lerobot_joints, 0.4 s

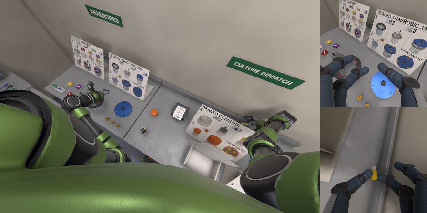R joints 49 35 44 -3 -100 -57, 487 -584 930, 40 29 -87, 91 -2 42, 24, tips 0 -10 145, 12 49 146, -12 13 145. L joints 53 -7 124 57 -97 51, 455 471 1149, 72 30 -62, 31 -95 -10, 33, tips 0 17 145, 12 -49 146, -12 -16 147. Torso joints 803. Base. Camera 95 10 1789, 44 8 -89, 18 -98 0
{"right_j1.pos": 48.5, "right_j2.pos": 34.7, "right_j3.pos": 43.9, "right_j4.pos": -2.8, "right_j5.pos": -99.7, "right_j6.pos": -56.7, "right_grip.pos": 19, "right_thumb_x.pos": 0.0, "right_thumb_y.pos": -10.2, "right_thumb_z.pos": 144.6, "right_index_x.pos": 11.5, "right_index_y.pos": 49.5, "right_index_z.pos": 146.5, "right_middle_x.pos": -11.5, "right_middle_y.pos": 12.6, "right_middle_z.pos": 145.1, "left_j1.pos": 53.1, "left_j2.pos": -6.6, "left_j3.pos": 124.5, "left_j4.pos": 56.7, "left_j5.pos": -97.0, "left_j6.pos": 51.3, "left_grip.pos": 26, "left_thumb_x.pos": 0.0, "left_thumb_y.pos": 17.1, "left_thumb_z.pos": 145.4, "left_index_x.pos": 11.5, "left_index_y.pos": -49.3, "left_index_z.pos": 146.5, "left_middle_x.pos": -11.5, "left_middle_y.pos": -16.4, "left_middle_z.pos": 146.8, "t1.pos": 803.4, "forward.pos": 0.0, "left.pos": 0.0, "turn_left.pos": 0.0}

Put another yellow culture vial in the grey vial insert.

{"right_j1.pos": 37.0, "right_j2.pos": 27.2, "right_j3.pos": 54.7, "right_j4.pos": 4.1, "right_j5.pos": -106.1, "right_j6.pos": -42.6, "right_grip.pos": 7, "right_thumb_x.pos": 0.0, "right_thumb_y.pos": -7.4, "right_thumb_z.pos": 143.3, "right_index_x.pos": 11.5, "right_index_y.pos": 49.6, "right_index_z.pos": 146.5, "right_middle_x.pos": -11.5, "right_middle_y.pos": 8.0, "right_middle_z.pos": 143.4, "left_j1.pos": 53.1, "left_j2.pos": -6.6, "left_j3.pos": 124.4, "left_j4.pos": 56.7, "left_j5.pos": -97.0, "left_j6.pos": 51.3, "left_grip.pos": 26, "left_thumb_x.pos": 0.0, "left_thumb_y.pos": 16.5, "left_thumb_z.pos": 145.2, "left_index_x.pos": 11.5, "left_index_y.pos": -49.6, "left_index_z.pos": 146.6, "left_middle_x.pos": -11.5, "left_middle_y.pos": -15.8, "left_middle_z.pos": 146.4, "t1.pos": 803.4, "forward.pos": 0.0, "left.pos": 0.0, "turn_left.pos": 0.0}
